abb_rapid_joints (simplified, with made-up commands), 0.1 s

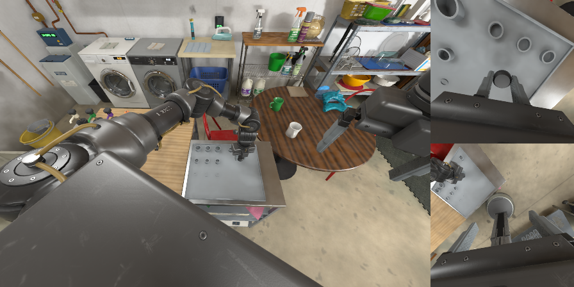R joints 157 15 -125 125 -41 46 -160, 367 -125 1358, 0 0 -100, 0 -100 0, 110. L joints 78 10 -114 71 -62 -4 12, 549 125 898, 0 0 -100, 64 -77 0, 36. Torso joints 900. Base. Head 30 53. Camera 115 36 1588, 52 30 -80, 50 -87 0
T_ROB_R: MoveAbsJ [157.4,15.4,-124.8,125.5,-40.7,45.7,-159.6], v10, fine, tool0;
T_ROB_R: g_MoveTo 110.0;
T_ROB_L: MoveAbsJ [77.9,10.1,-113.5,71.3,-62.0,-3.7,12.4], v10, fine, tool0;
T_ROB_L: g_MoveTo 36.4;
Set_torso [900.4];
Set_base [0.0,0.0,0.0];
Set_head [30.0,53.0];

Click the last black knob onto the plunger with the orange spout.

T_ROB_R: MoveAbsJ [157.4,15.3,-124.7,125.4,-40.6,45.7,-159.5], v10, fine, tool0;
T_ROB_L: MoveAbsJ [81.0,16.7,-112.4,79.3,-64.0,-4.1,13.0], v400, fine, tool0;
T_ROB_L: g_MoveTo 26.5;
Set_base [0.1,0.0,0.0];
